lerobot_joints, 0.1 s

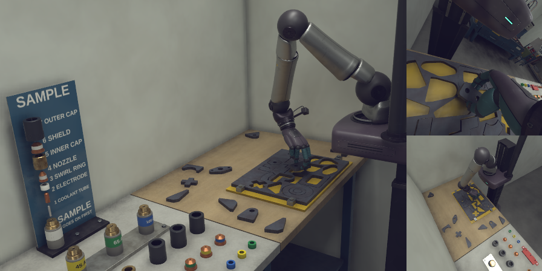R joints -33 50 -33 120 -131 -64 -9, 293 68 60, 0 -1 -100, -88 48 -1, 36, tips 15 25 124, 23 77 125, 6 75 126, -10 43 56, -22 42 51. Torso joints 788. Base. Camera -361 1495 723, 58 -75 -33, -80 -59 -6
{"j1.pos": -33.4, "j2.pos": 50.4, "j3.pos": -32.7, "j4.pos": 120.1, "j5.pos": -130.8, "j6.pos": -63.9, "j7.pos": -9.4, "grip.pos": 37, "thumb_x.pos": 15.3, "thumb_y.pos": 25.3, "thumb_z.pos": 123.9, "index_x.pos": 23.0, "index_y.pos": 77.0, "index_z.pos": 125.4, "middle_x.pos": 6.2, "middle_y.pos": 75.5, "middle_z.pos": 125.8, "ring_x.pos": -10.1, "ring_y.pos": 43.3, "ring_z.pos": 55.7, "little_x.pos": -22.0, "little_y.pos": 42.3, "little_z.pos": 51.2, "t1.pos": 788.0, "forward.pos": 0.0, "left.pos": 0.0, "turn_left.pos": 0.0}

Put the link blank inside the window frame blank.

{"j1.pos": -41.8, "j2.pos": 48.1, "j3.pos": -30.2, "j4.pos": 125.2, "j5.pos": -135.5, "j6.pos": -58.7, "j7.pos": -13.7, "grip.pos": 22, "thumb_x.pos": 17.0, "thumb_y.pos": 56.7, "thumb_z.pos": 111.7, "index_x.pos": 22.0, "index_y.pos": 64.6, "index_z.pos": 123.3, "middle_x.pos": 5.7, "middle_y.pos": 52.9, "middle_z.pos": 117.7, "ring_x.pos": -10.3, "ring_y.pos": 43.6, "ring_z.pos": 55.5, "little_x.pos": -21.4, "little_y.pos": 41.8, "little_z.pos": 51.5, "t1.pos": 788.1, "forward.pos": 0.1, "left.pos": -0.1, "turn_left.pos": 0.0}
